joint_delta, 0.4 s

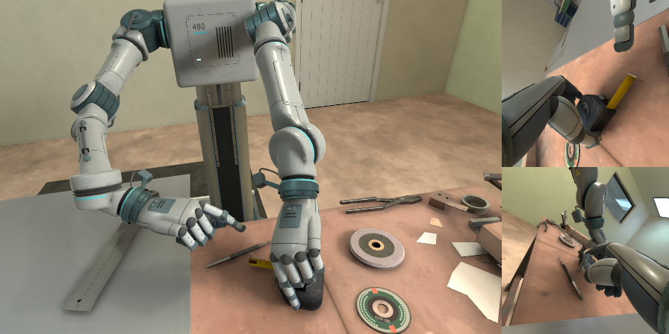R joints 56 27 124 52 -42 -61 -57, 674 -52 43, 12 49 -87, 37 79 49, 0, tips 33 78 94, 29 110 116, 5 29 74, -8 26 69, -19 29 64. L joints 98 -19 -23 42 -125 19 110, 777 87 26, 25 24 -94, -83 55 -8, 40, tips 13 -4 123, 14 -86 122, 6 -33 80, -8 -30 72, -17 -30 63. Torso joints 710. Camera 1092 -13 442, -86 9 -51, 13 99 -6

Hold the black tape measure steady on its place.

R500501500502499501501500t500500501i500501500m500500500r500500499l500500500 L530511543531510497441484t506454487i505541494m501501494r500502494l501501496
